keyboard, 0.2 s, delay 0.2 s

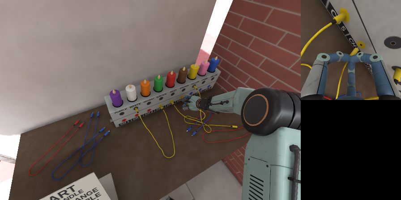R 243 663 516, -26 73 64, 66 -35 67, 0, tips 0 -9 134, 5 2 132, -7 6 134. Base. Head 30 51. Camera 714, 0 78 63, 100 0 0

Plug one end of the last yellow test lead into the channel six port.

> a3 w5 z3
